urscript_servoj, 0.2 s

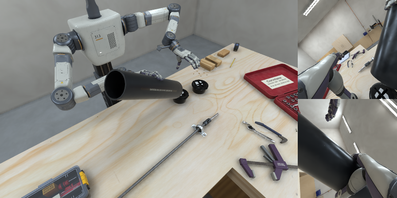R joints 64 29 -90 119 -38 -73 52, 577 6 280, 95 -11 -29, 29 64 71, 96, tips 17 -14 122, 22 111 120, 5 110 124, -12 110 121, -27 109 99. L joints 98 79 -110 132 17 -51 82, 540 298 235, 47 -1 -88, -88 2 -47, 96, tips 15 32 111, 21 -125 111, 4 -126 113, -13 -126 108, -30 -122 88. Torso joints 812. Base. Camera 1048 -344 801, -58 39 -71, 61 79 -6
servoj([1.1235, 0.5020, -1.5692, 2.0814, -0.6547, -1.2731, 0.9128]) # right
rq_move(0) # right
set_thumb([0.017, -0.014, 0.122]) # right
set_index([0.022, 0.111, 0.120]) # right
set_middle([0.005, 0.110, 0.124]) # right
set_ring([-0.012, 0.110, 0.121]) # right
set_little([-0.027, 0.109, 0.099]) # right
servoj([1.7181, 1.3853, -1.9281, 2.3028, 0.2982, -0.8930, 1.4380]) # left
rq_move(0) # left
set_thumb([0.015, 0.032, 0.111]) # left
set_index([0.021, -0.125, 0.111]) # left
set_middle([0.004, -0.126, 0.113]) # left
set_ring([-0.013, -0.126, 0.108]) # left
set_little([-0.030, -0.122, 0.088]) # left
set_torso([0.812])
set_base([0.000, 0.000, 0.0000])

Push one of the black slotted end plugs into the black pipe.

servoj([1.1847, 0.5360, -1.6233, 2.0965, -0.6291, -1.2100, 0.8130]) # right
rq_move(5) # right
set_thumb([0.008, 0.016, 0.124]) # right
set_index([0.022, 0.097, 0.124]) # right
set_middle([0.004, 0.092, 0.126]) # right
set_ring([-0.011, 0.097, 0.124]) # right
set_little([-0.027, 0.108, 0.100]) # right
servoj([1.7072, 1.3134, -1.9500, 2.2350, 0.4811, -0.8981, 1.3495]) # left
set_thumb([0.016, 0.032, 0.111]) # left
set_ring([-0.013, -0.127, 0.108]) # left
set_little([-0.030, -0.123, 0.087]) # left
set_base([0.000, 0.000, -0.0001])
